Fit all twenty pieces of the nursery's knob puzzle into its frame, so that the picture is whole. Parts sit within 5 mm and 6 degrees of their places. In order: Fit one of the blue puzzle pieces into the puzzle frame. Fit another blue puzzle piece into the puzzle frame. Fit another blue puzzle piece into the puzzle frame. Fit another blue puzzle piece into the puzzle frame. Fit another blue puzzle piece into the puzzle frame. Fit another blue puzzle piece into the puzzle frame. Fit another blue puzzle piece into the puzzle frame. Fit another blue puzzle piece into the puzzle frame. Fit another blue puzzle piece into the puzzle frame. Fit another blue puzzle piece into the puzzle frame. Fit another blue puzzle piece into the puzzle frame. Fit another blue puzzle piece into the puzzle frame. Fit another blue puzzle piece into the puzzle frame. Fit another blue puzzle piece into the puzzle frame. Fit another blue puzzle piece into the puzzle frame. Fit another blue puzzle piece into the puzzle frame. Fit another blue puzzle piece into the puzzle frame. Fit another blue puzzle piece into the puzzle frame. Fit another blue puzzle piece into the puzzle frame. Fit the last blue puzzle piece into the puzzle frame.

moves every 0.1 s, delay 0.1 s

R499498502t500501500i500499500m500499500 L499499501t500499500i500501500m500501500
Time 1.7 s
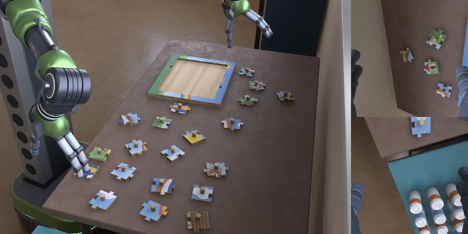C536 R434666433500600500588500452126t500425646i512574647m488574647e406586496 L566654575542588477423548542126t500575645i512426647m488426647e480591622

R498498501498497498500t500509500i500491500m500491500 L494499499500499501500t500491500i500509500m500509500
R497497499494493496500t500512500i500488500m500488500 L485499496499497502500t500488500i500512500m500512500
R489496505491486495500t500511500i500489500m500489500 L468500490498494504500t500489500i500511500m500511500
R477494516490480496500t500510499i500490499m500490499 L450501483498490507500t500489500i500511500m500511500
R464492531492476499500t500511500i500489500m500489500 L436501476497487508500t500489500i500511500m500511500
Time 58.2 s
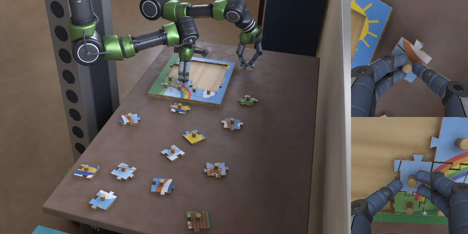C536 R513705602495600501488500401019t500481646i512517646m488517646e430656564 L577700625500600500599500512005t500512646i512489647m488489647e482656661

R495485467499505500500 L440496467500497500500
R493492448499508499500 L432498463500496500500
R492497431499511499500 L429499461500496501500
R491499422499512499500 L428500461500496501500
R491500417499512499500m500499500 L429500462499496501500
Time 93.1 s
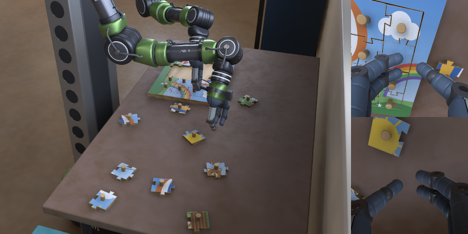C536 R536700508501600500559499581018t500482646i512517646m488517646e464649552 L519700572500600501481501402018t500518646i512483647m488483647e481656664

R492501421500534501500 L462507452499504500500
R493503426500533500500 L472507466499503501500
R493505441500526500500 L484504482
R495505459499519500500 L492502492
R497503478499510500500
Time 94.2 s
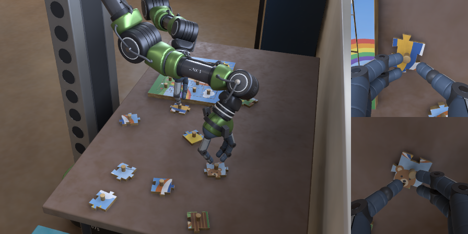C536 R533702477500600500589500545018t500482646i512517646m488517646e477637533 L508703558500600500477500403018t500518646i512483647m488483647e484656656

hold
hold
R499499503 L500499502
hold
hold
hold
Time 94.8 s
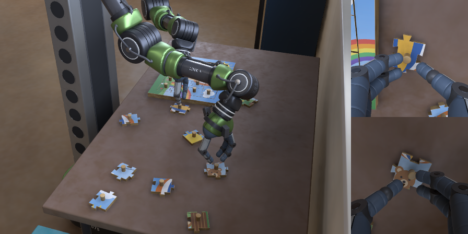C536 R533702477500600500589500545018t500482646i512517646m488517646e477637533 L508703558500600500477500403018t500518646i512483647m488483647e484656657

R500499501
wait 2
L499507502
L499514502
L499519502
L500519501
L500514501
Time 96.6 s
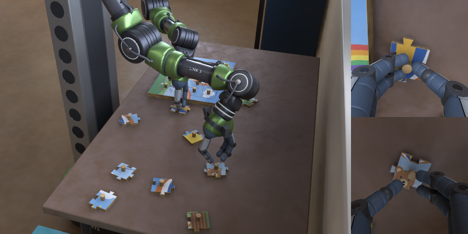C536 R533702477500600500589500545018t500482646i512517646m488517646e477637533 L508710559500600500477500403004t500512646i512491648m488489647e483656657

Li500499499
hold
hold
L499488501
L500477501
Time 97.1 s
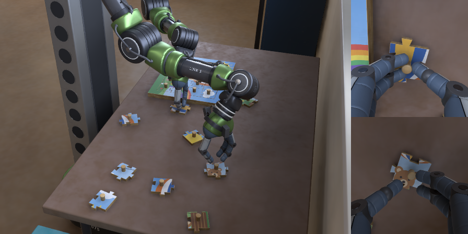C536 R533702477500600500589500545018t500482646i512517646m488517646e477637533 L508710559500600500477500403004t500511645i512490647m488489647e483656657

L502468505
L505468513
L511477529
L517487545500499500500
L524495559
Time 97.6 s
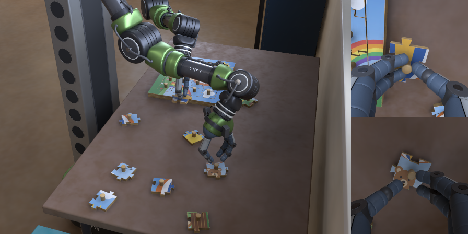C536 R533702477500600500589500545018t500482646i512517646m488517646e477637533 L510699564500600500477500403004t500511645i512490647m488489647e482656662

L527499566500498500500
L529500570
L528500571501498499500
L528500569501498499500
L526501565
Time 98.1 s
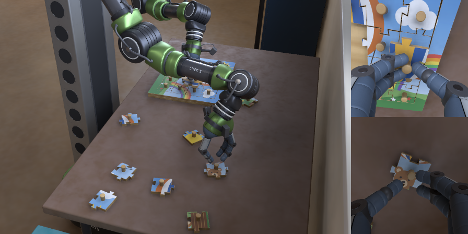C536 R533702478500600500589500545018t500482646i512517646m488517646e477637533 L522698592500600499479499402004t500511645i512490647m488489647e469654675

L521505552
L515511538501499500500
L508515521
L504516510
L501512503
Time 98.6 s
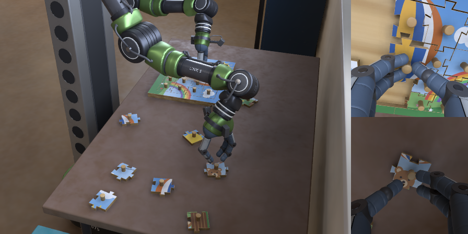C536 R533702478500600500589500545018t500482646i512517646m488517646e477637533 L530702610499600500481500402004t500511645i512490647m488489647e462653675

L500506501500500499500
hold
hold
hold
R499506501 L499501501498501501500
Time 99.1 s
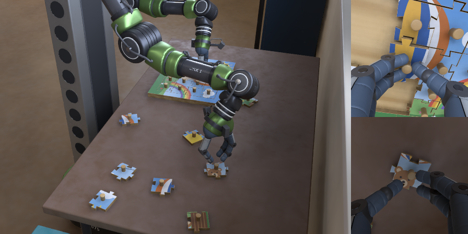C536 R533702478500600500589500545018t500482646i512517646m488517646e477637533 L530704610500600500481500402004t500511645i512490647m488489647e461652675

R499513502 L499502501495502502500
R499518502 L500504501
R500519502t500504500i500496500m500497500 L500504501
R500514501t500505500i500495500m500496500 L500505501499500501500
Rt500505500 L499505501
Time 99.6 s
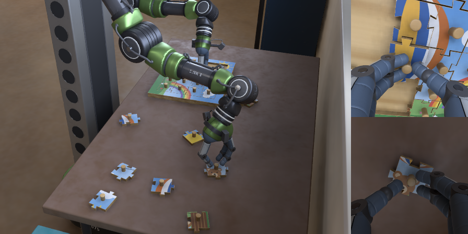C536 R533708478500600500589500545015t500484646i512516647m488516646e478637533 L530706610498600496479495402004t500511645i512490647m488489647e461652674

R499501500t500505500i500495500m500496500
Rt500505500i500495500m500496500
Rt500501500i500495500m500501500 L499500500
Rt500499500i500495500m500501500
Rt500502499i500500499m500499500
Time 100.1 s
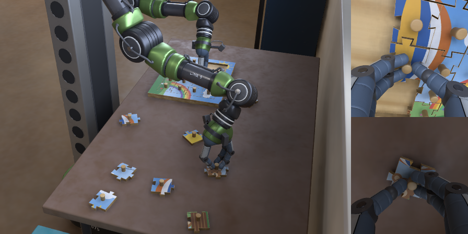C536 R533710478500600500589500545006t500488646i512510647m488513647e478637533 L530707610497600496479495402004t500511645i512490647m488489647e461652674

hold
hold
Ri500499500m500498499
R499497501i500499500
R499488501 L499501501
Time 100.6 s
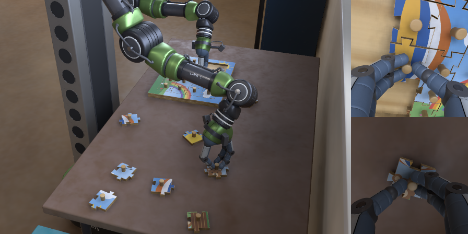C536 R533710478500600500589500545006t500489646i512510646m488513647e478637533 L530707610498600496479495402004t500511645i512490647m488489647e461652674

R499477502 L499503500i500501499
R499469506500502500500 L499503500t500501500i500499500m500499500
R501467512499504499500 Lt500504500i500496500m500496500
R510474520496507493500 Lt500506500i500493500m500494500
R521483528493510486500 L500497501t500506500
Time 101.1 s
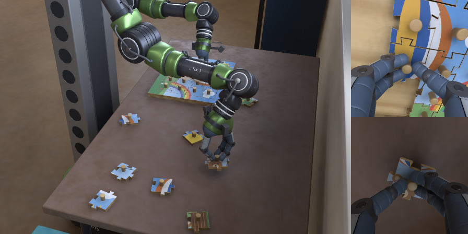C536 R533700480501600499591499542006t500489646i512510646m488513647e476639535 L530708610498600496479495402008t500513646i512488647m488487647e461652674

R530490538492514479500 L500489501
R535492547493518475500 L500479502
R536492557497523472500 L503471506500499500500
R535493565503528471500 L508470513501498500500
R531494576511535472500 L521478529501495500500
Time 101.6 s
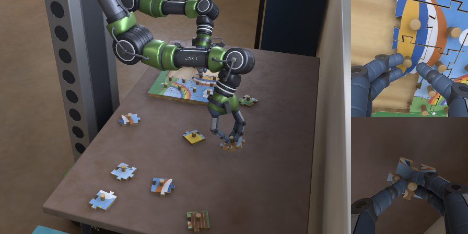C536 R548695498531594485594472520006t500489646i512510646m488513647e468646547 L531701611498600496480495402018t500518646i512483647m488483647e461653673

R524495585518540475500 L533489545502493500500
R512497596526544482500 L544496559502490499500
R498499603531546490500 L549499567503489499500
R481502607534544500500 L551500570503488499500
R467504608533540509500 L548500567503489499500
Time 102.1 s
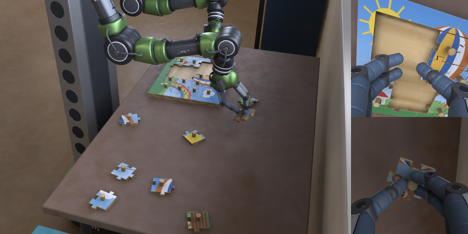C536 R555694536548587486574451454006t500489646i512510646m488513647e458651557 L547697631499600497492497400018t500518646i512483647m488483647e466654663

R453505604528534517500 L539500555503491499500
R443506597523528523500 L528499539502494499500
R435506587515521526500 L515500522
R433507579509517526500 L506499510
R439506573504517523500
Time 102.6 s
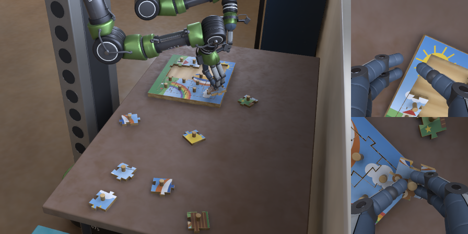C536 R534696578520598500551490415006t500489646i512510646m488513647e446654564 L560697650499600499502499400018t500518646i512483647m488483647e476656661

R450505570501519517500
R466503570501523511500
R479503569501525505500
R488506557501522502500
R493510541501516500500
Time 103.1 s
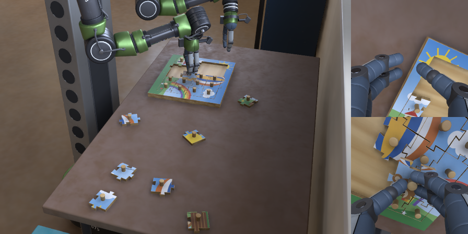C536 R517698608500600499524499403006t500489646i512510646m488513647e439655567 L561697650500600500502500400018t500518646i512483647m488483647e476656661

R496514523501510500500
R498515510
R499511503
hold
hold
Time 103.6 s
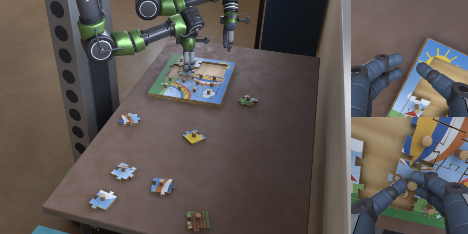C536 R516703616499600500512500401006t500489646i512510646m488513647e439655567 L561697650500600500502500400018t500518646i512483647m488483647e476656661

hold
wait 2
R499500499
R499500498 L499500498
hold
hold
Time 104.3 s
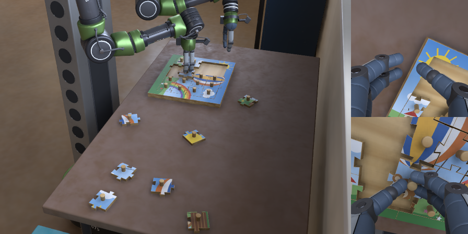C536 R516704615500600500512500401006t500489646i512510646m488513647e438655567 L561697650500600500502500400018t500518646i512483647m488483647e476656661

L498499500
hold
hold
hold
R500500500501499498500
R500501500503498498500
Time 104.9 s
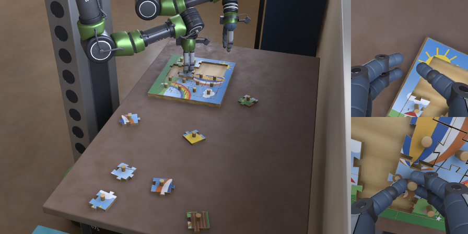C536 R517704616501600500513500401006t500489646i512510646m488513647e438655567 L561697650500600500502500400018t500518646i512483647m488483647e475656661

R500502500503498498500
R500503500
R499503500
R499504500
R499504500
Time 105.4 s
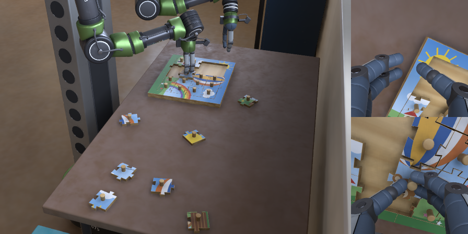C536 R517705616502600503514502401006t500489646i512510646m488513647e437655567 L561697650500600500502500400018t500518646i512483647m488483647e475656661

R499504500
hold
R499501500
hold
hold
hold
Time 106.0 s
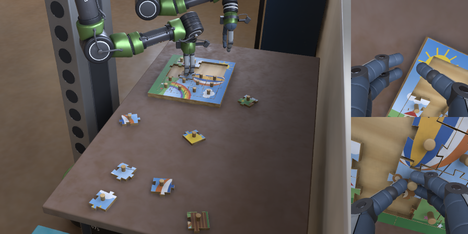C536 R517706616502600503514502401006t500489646i512510646m488513647e437655567 L561697650500600500502500400018t500518646i512483647m488483647e475656661

R499502499499501499500
R499504499
Rt500501500m500499500
Rt500499500i500501500m500501500
Rt500498500i500503500m500502500
Rt500496500i500504500m500504500
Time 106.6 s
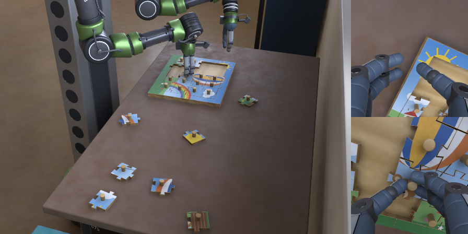C536 R517707615503600502513501401007t500488646i512510646m488514647e437656566 L561697650500600500502500400018t500518646i512483647m488483647e475656661

Rt500495500i500505500m500505500
Rt500495500i500505500
Rm500501500
Rm500499500
hold
hold
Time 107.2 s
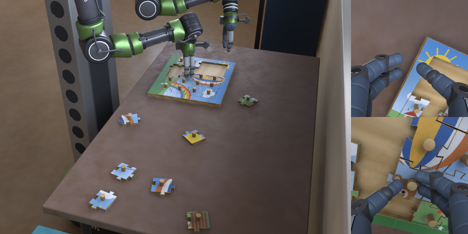C536 R517708615502600502513501401018t500482646i512516646m488517647e437656566 L561697650500600500502500400018t500518646i512483647m488483647e475656661

hold
R499498500
R499491500
R499485499
R498480494500498500500
R497479486500495500500 L499499498
R494485468499489500500 L496499490
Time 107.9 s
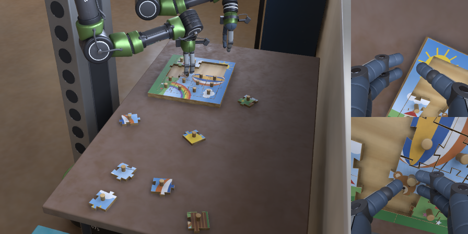C536 R517703614503600502514501401018t500482646i512517646m488517647e437656566 L561697650500600500502500400018t500518646i512483647m488483647e475656661

R492492450499482500500 L493500479500501500500
R491497434499477499500 L486500459500502500500
R495499427499475497500 L481501441500503500500
R511499425499478490500 L476501427500504500500
R528500425498483482500 L475501421500505499500
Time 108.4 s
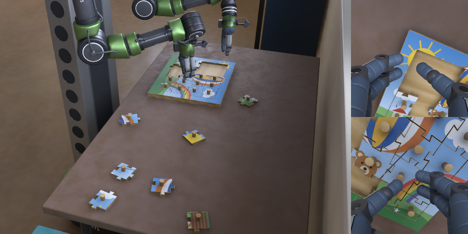C536 R515700591505600502541500409018t500482646i512517646m488517647e434656564 L556697636500600500500500400018t500518646i512483647m488483647e472655663

R539500420494484476500 L473501418499505499500
R542501413488483474500 L473502417499505500500
R537500403481477476500 L473502417499504500500
R529500394474472480500 L473501416499504500500
R515500387468464488500 L473501416499504500500
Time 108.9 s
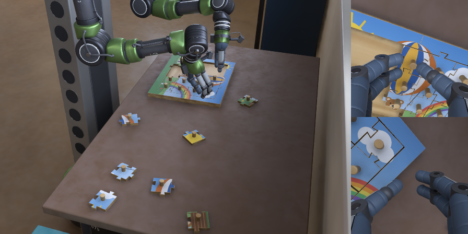C536 R531700555537593495560472425018t500482646i512517646m488517647e438655562 L545698601500600501493501400018t500518646i512483647m488483647e477656665

R500500385465459496500 L473501416498505500500
R482499389466455508500 L473501416498505500500
R467498395470455517500 L473501416499505500500
R455498406478459525500 L473501416499505500500
R447498417485464529500 L474501416499505500500
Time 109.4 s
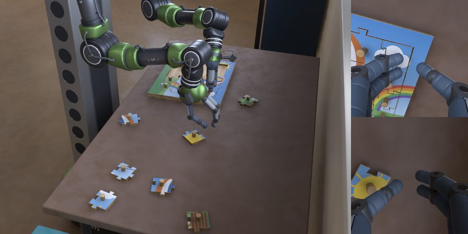C536 R527700508543588482589455490018t500482646i512517646m488517647e444655556 L534699566500600501486501401018t500518646i512483647m488483647e489655651

R443498429494471530500 L474501417499504500500
R443498440501476529500 L474501417499504500500
R445499449507481526500 L475502419499504500500
R450499454510483522500 L476505424499504500500
R460501451509482516500 L481506439499504500500
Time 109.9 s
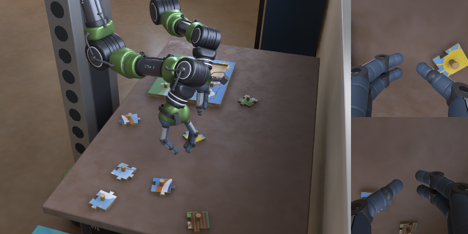C536 R503700481512599492595491529018t500482646i512517646m488517647e449652546 L523701531500600501479501402018t500518646i512483647m488483647e495648625

R471503447506481510500 L486506457
R482505452503482506500 L493504477
R490505463500486503500
R496503479499491501500
hold
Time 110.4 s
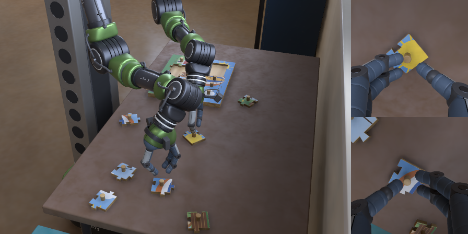C536 R493702462500600501586499550018t500482646i512517646m488517647e453649537 L519703516500600501477501403018t500518646i512483647m488483647e496643616

hold
hold
hold
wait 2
R500499503 L500499502
hold
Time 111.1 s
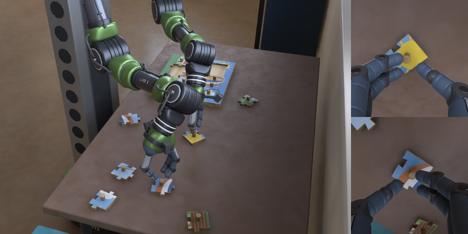C536 R493702460500600500585500552018t500482646i512517646m488517647e453649537 L519703516500600500477500403018t500518646i512483647m488483647e496643616

L500499502
hold
hold
L500505501
L501512501
L501518502
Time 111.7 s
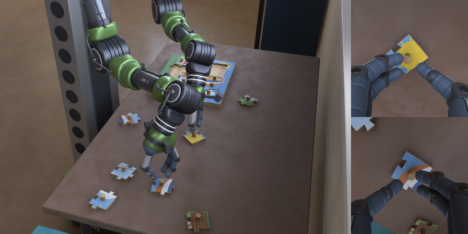C536 R493702461500600500585500552018t500482646i512517646m488517647e453649537 L519704516500600500477500403018t500518646i512483647m488483647e496643616

L501519502
L500513502
hold
L499501501
L499500501t500496500i500504500m500505500
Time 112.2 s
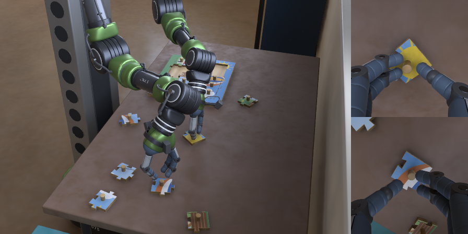C536 R493702461500600500585500552018t500482646i512517646m488517647e453649537 L519710517500600500477500403018t500518646i512483647m488483647e497643615

Lt500495500i500505500m500506500
Lt500495500
Lt500495500i500505500m500506500
Lt500495500i500505500m500506500
Lt500499500i500505500m500502499
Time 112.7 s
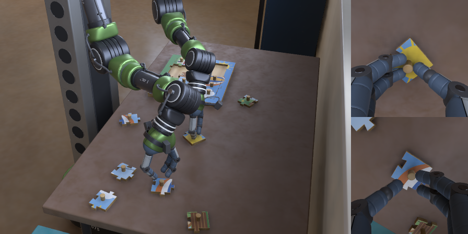C536 R493702461500600500585500552018t500482646i512517646m488517647e453649537 L519710516500600500477500403007t500513646i512488647m488489647e497642615

Lt500498499i500501499m500502498
Li500500499m500502499
Lt500498499
Lm500501500
hold
